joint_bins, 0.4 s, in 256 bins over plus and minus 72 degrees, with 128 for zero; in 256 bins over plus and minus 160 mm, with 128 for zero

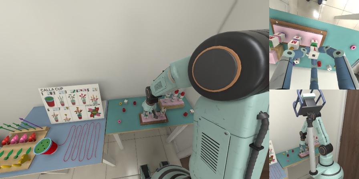R joints -8 16 126 0 25 -64, 385 60 913, 8 3 -100, 31 95 6, 27, tips 0 -21 146, 20 11 146, -19 11 146. Torso joints 272. Base. Camera 53 199 1523, 69 -9 -72, -13 -99 0

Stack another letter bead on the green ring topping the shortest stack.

128 132 129 128 123 128 45 128 124 130 132 131 130 124 130 130 128 128 128 128
